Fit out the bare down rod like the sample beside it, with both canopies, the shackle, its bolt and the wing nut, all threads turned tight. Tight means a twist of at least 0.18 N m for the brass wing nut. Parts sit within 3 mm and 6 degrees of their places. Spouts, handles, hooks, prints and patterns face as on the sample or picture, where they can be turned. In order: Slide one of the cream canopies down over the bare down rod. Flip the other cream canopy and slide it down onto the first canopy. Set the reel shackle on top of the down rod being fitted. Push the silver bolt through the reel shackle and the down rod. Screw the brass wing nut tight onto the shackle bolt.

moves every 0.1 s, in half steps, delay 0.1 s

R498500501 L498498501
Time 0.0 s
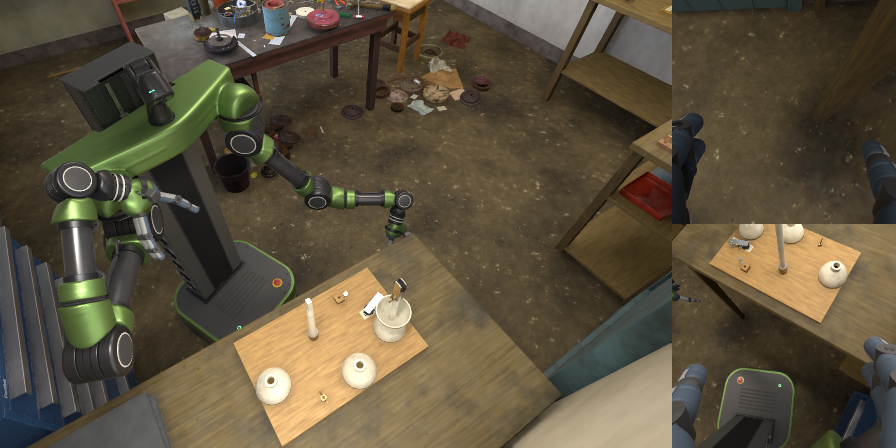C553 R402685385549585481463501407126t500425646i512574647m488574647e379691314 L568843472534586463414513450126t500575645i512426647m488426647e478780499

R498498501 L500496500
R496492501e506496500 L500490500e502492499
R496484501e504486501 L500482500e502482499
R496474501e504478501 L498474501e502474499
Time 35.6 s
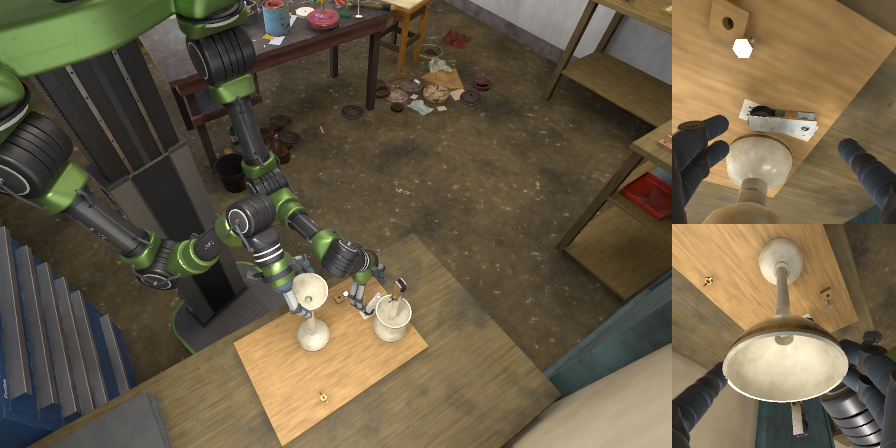C553 R481699351541591502493501600086t500448646i512551647m488553647e390704373 L523753378520596483563500578091t500555645i512446647m488446647e446706441

hold
hold
R498506501 L500504500
R498516501 L501510497
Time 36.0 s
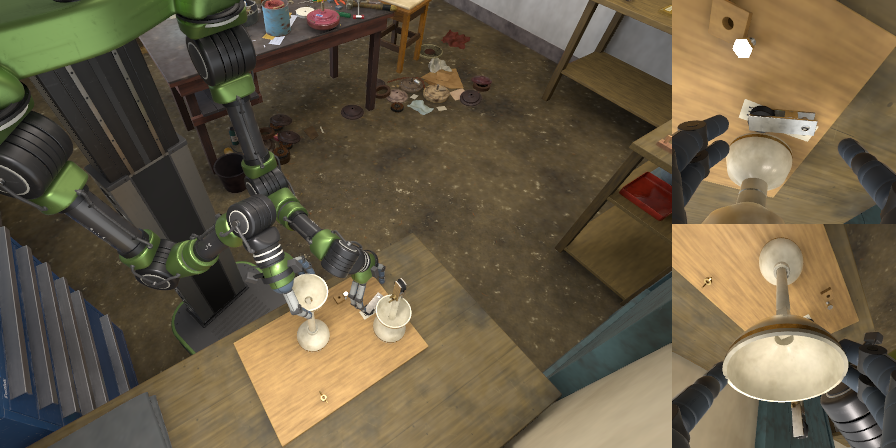C553 R481700351542591502493501600086t500448646i512551647m488553647e390704373 L523753378520596483563500578091t500555645i512446647m488446647e446706441

R496534501 L503520497
R496550501 L504526494501500502500
R496568501 L504532494
R498578501 L506534494
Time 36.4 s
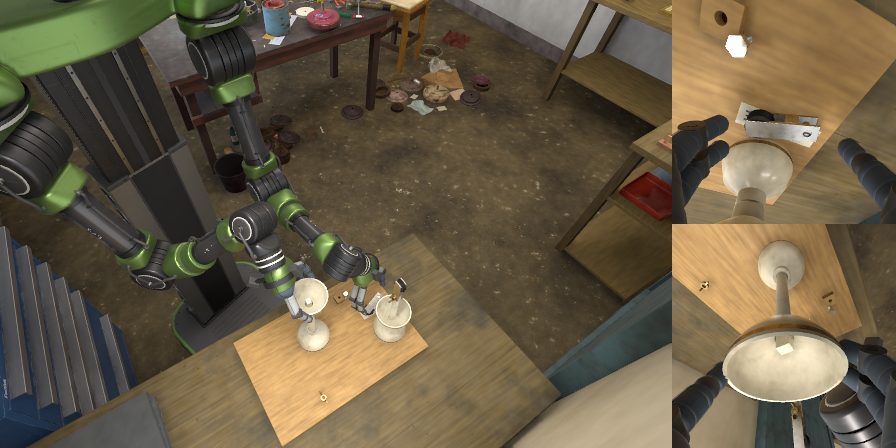C553 R481707351541591502493501600086t500448646i512551647m488553647e386705373 L524757377520597483563500578091t500555645i512446647m488446647e447706441

R498584501 L504534494
R498586501 L503528497
R496586501 L501518497
R496584501 L501510497
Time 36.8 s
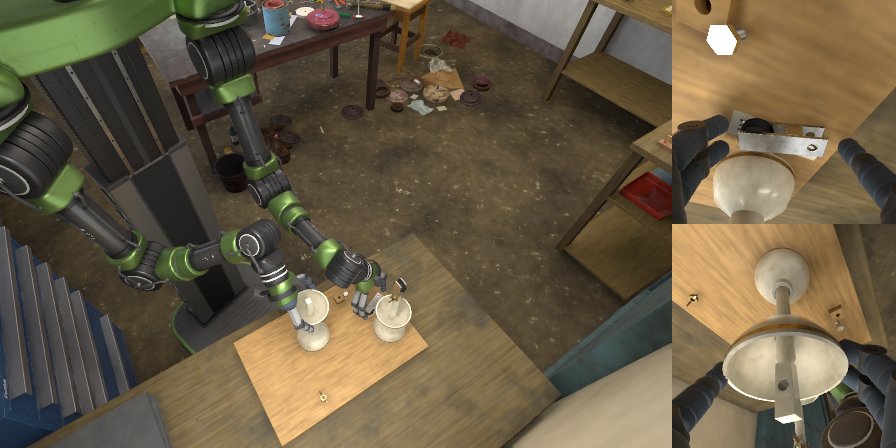C553 R481722351541591502493501600086t500448646i512551647m488553647e379707374 L525763377519597484563501578091t500555645i512446647m488446647e448705439

R496578501
R496572501
R498556501
R498542501
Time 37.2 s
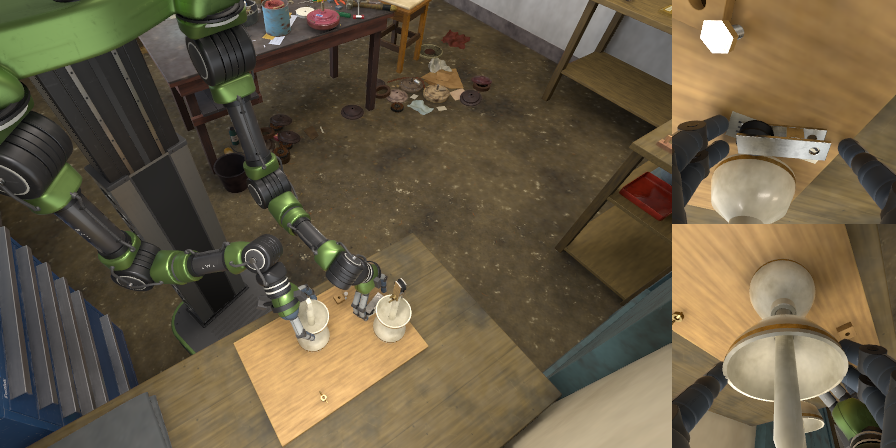C553 R480736352541591502493501600086t500448646i512551647m488553647e373708374 L525764376519597484563501578091t500555645i512446647m488446647e449705439

R498526501497500499500
R498514501
hold
hold
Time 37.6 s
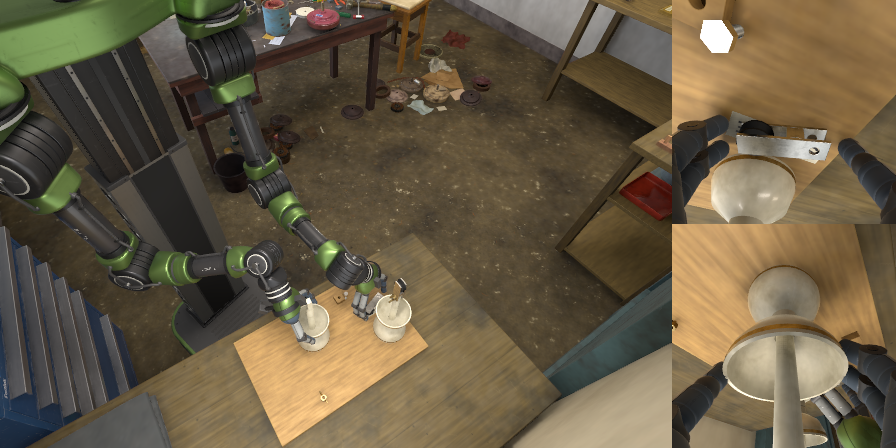C553 R480741351542591501493502600086t500448646i512551647m488553647e371708374 L525764376519597483563501578091t500555645i512446647m488446647e449705439

R498500501 Li500499499
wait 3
Rt500510500i500493500m500490501 Lt500495500i500506500m500504500
Rt500503500i500498500m500497500 Lt500488500i500514501m500512500
Rt500499500i500501500m500501500 Lt500488500i500514501m500512500
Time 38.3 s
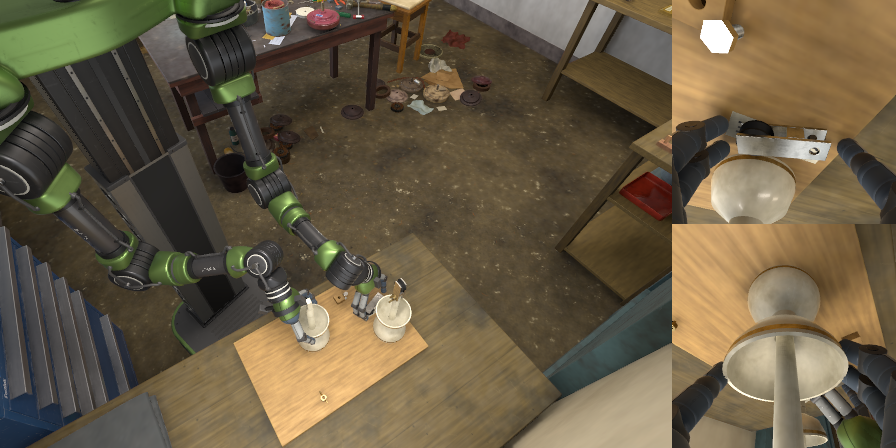C553 R480741351542591501493502600087t500448646i512551647m488553647e371708374 L525764376520597484563501578087t500552645i512448646m488448647e449705439

Rt500498500i500502500m500502500 Lt500489500i500511500m500511500
Rt500497500i500503500m500503500 L499500503t500497500i500504500m500502500
R499498503t500496500i500504500m500504500 Lt500493500i500505500m500506500
Rt500489500i500511500m500510500 Lt500487498i500508499m500510499
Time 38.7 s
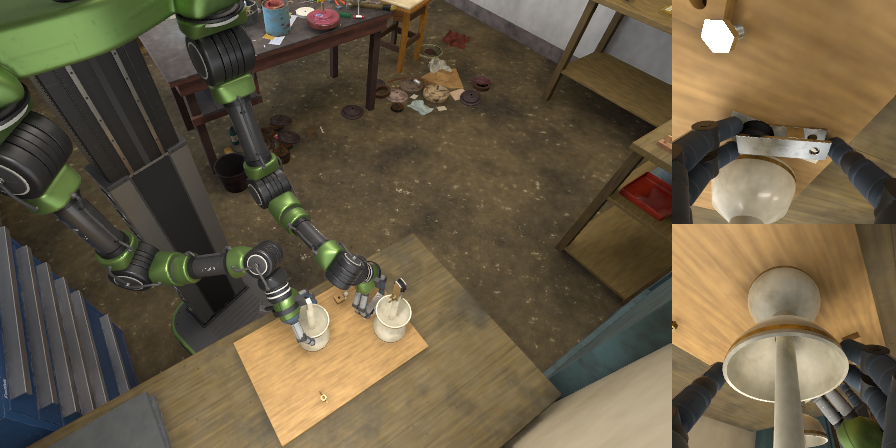C553 R480741351542591501493502600092t500445646i512554647m488556647e371708374 L525764376519597483563501578070t500544645i512458647m488456647e449705439

Rt500490500 Lm500511499
Lt500486498i500512499m500514499
Li500512499m500515499
hold
R498498501t500499500i500501500
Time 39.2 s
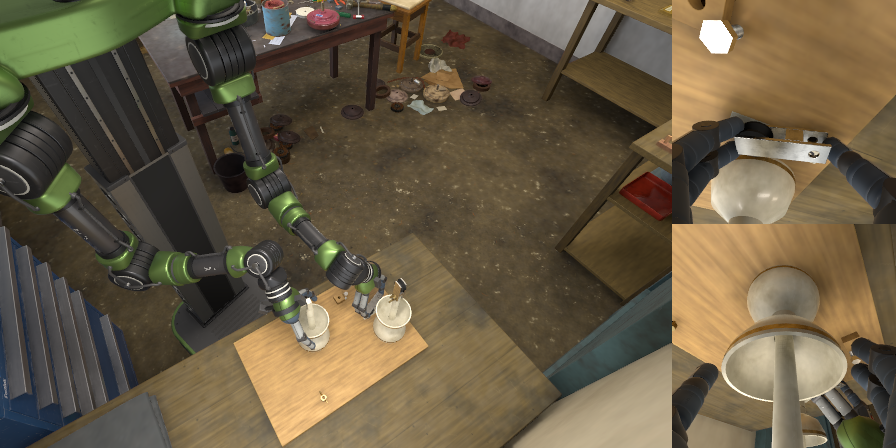C553 R480741352542591501493502600112t500435646i512564647m488565647e371708374 L525764376519597483563501578065t500540645i512459646m488456647e449705439

R496494499
R492484501
R485474501
R475462501
R464454500
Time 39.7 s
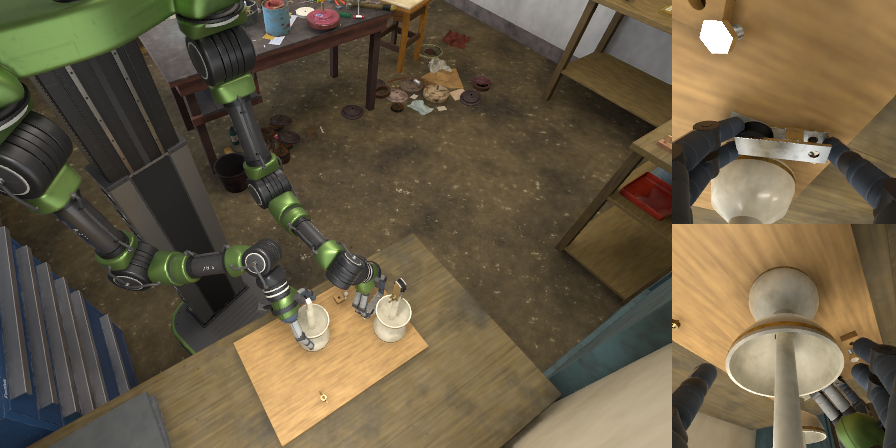C553 R479739352542591501493502600114t500434646i512565647m488565647e371708374 L525764376519597483563501578065t500540645i512459646m488456647e449705439

R458454500 L499498503
R458460500 L499496504502496499500
R464470500 L500494511501482497500
R474480499 L502494516501468497500
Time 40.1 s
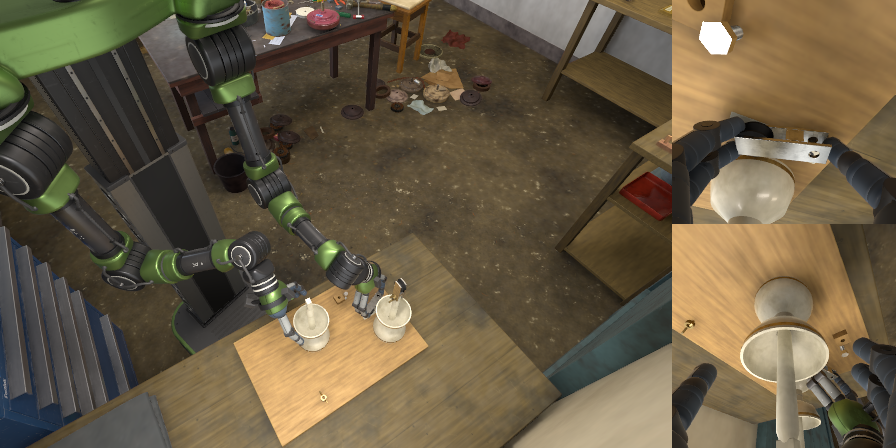C553 R473731351542591501493502600114t500434646i512565647m488565647e367708375 L525764377519597484562501578065t500540645i512460646m488457647e449705439

R485488499 L503494526499454498500
L505496532500444500500
L505500532500446500500
L503502526500456500500
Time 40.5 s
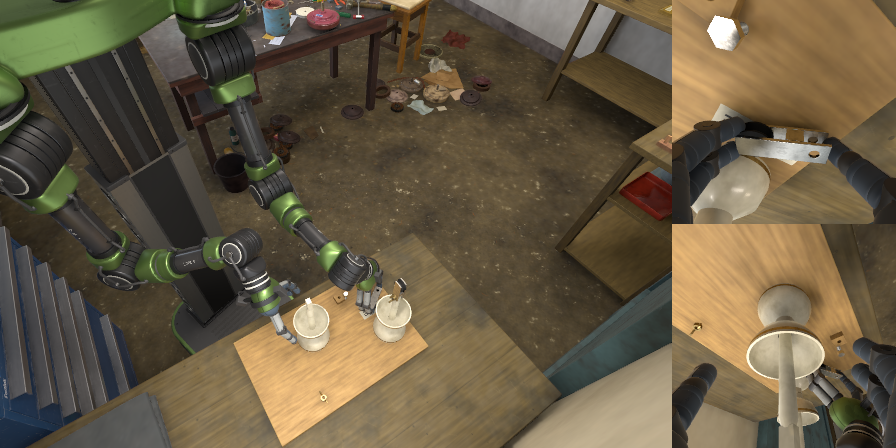C553 R470728351542591501493502600114t500434646i512565647m488565647e364709375 L526763381524597489541500591065t500540645i512460646m488457647e450704437

L502502516500474500500
L499502509501486502500
hold
L498500501
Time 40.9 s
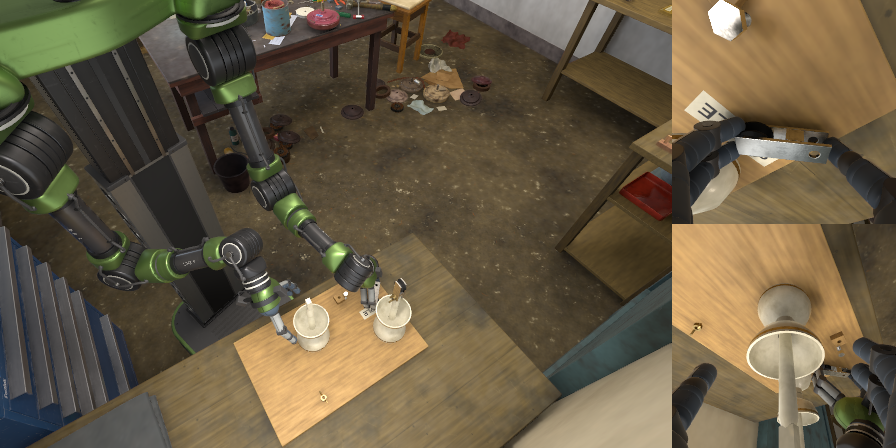C553 R470728351542591501493502600114t500434646i512565647m488565647e364709375 L526764384525597494521500598065t500540645i512460646m488457647e452704435

hold
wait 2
R495500498504506499500t500504500i500497500m500496500 Lt500491499i500508499m500511499
R490502495509514495500t500512500i500489500m500488500 Lt500497500i500503500m500504500
R483506487518528491500m500488500 L498496501t500501500i500499500m500499500
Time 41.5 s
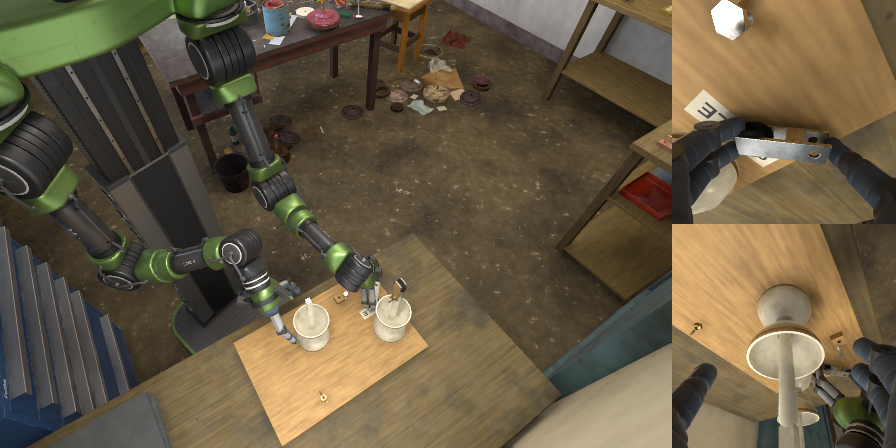C553 R470728351542591501494501600112t500435646i512564647m488564647e364709375 L526764384525597495521500598065t500541645i512460646m488457647e453703435

R476510481525540487500t500511500i500489500m500488500 L496492501t500502500i500498500m500498500
R470512475531554485500t500511500i500489500m500488500 L494484502502506499500t500502500i500496500m500496500
R466514472534562483500t500511500i500489500m500488500 L494476500502512499500t500503500i500496500m500496500
R466516470538568482500t500511500i500489500m500488500 L493472498503526501500t500507500i500493500m500494500
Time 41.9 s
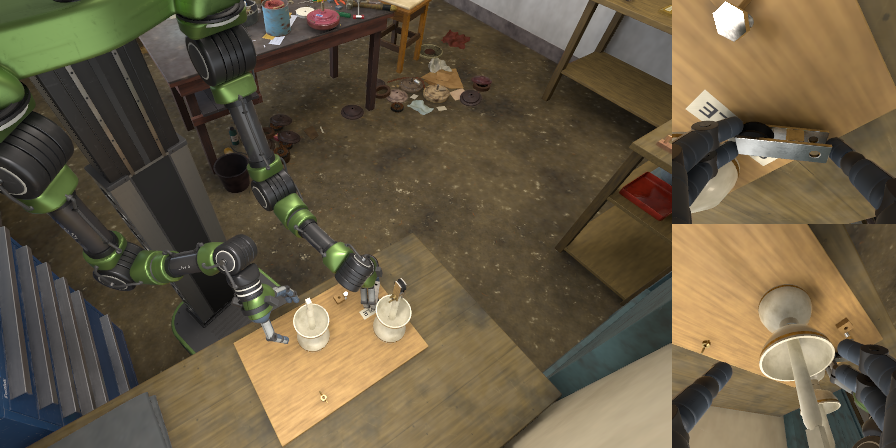C553 R466730347550586504520484597079t500451646i512549647m488547647e360709375 L526762384525597495523500597071t500544645i512457646m488454647e452704436

R468516471537570480500t500511500i500489500m500488500 L494470496506540504500m500497500
R473514472537570480500t500512500i500488500m500488500 L498476494509558507500m500499500
R478514474538570482500t500512500i500488500m500488500 L501480491511572507500m500501500
R482514473537570485500t500512500i500488500m500488500 L503486490513580508500t500500501
